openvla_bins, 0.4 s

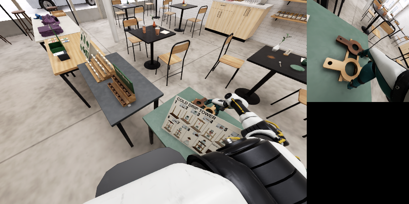R 489 58 858, 0 61 79, -37 -74 57, 96, tips 15 -12 123, 24 105 124, 7 106 125, -10 40 66, -21 39 59. Base. Camera 781, 0 -61 -79

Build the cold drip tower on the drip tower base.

127 142 147 128 128 126 255 128 128 128 128 128 128 128 128 128 128 128 128 128 128 128 128 128 128
